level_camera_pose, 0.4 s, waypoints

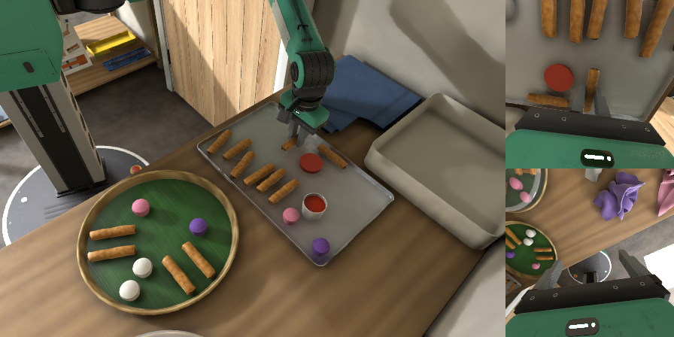R -443 423 164, 0 100 0, -92 0 -38, 110. L 152 658 601, 0 100 0, -68 0 74, 17. Base. Camera 1475, 5 79 61, 100 -6 0
R389606291500600500408500462110 L538664400500600500432500574017 B500500500

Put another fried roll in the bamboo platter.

L522656389499600500420500560017
